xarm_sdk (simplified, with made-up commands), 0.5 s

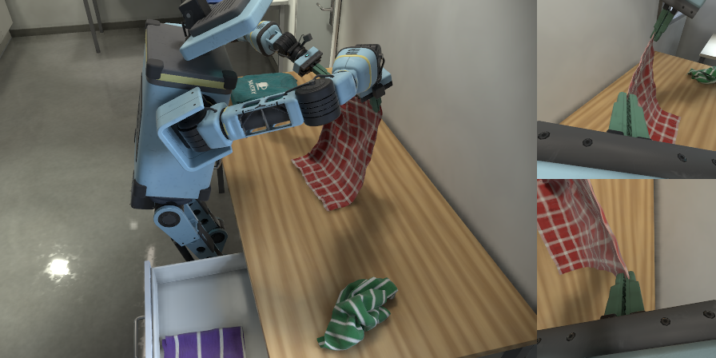R 607 -130 1155, 36 12 -93, 92 15 37, 2. L 521 112 1151, 60 -73 -34, -80 -54 -24, 2. Base. Camera -9 -1282 1893, 17 75 -64, 98 -21 0
right.set_servo_cartesian([607.2, -130.4, 1154.5, 158.1, -3.5, 100.4])
right.set_gripper_position(15)
left.set_servo_cartesian([521.2, 112.1, 1151.2, -144.6, -65.2, -88.7])
left.set_gripper_position(19)
base.move(0.0, 0.0, 0.0)

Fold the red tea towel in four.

right.set_servo_cartesian([633.8, -132.6, 1114.5, 155.4, -2.3, 100.1])
right.set_gripper_position(0)
left.set_servo_cartesian([559.0, 114.0, 1112.6, -156.9, -64.6, -72.5])
left.set_gripper_position(29)
